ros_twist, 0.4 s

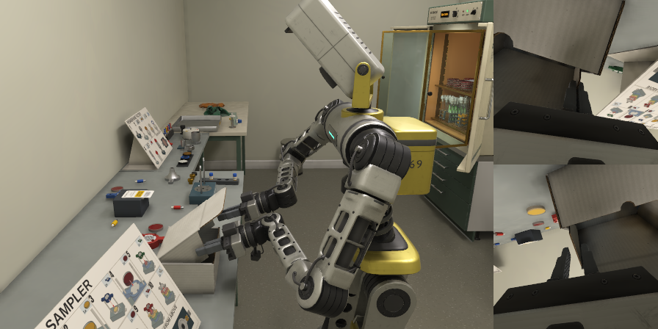R 414 -155 142, 95 -3 -32, 5 100 5, 22. L 458 40 127, 95 4 -31, -7 99 -8, 2. Base. Camera 309 1047 687, 2 -95 -30, -100 -2 -1

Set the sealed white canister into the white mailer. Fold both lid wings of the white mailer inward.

right_twist: {linear: {x: 0.030, y: -0.171, z: 0.022}, angular: {x: -1.13, y: 0.35, z: 0.49}}
right_gripper: {position: 0.062}
left_twist: {linear: {x: -0.001, y: 0.000, z: 0.002}, angular: {x: 0.00, y: 0.00, z: 0.00}}
left_gripper: {position: 0.000}
cmd_vel: {linear: {x: 0.000, y: 0.000}, angular: {z: 0.000}}
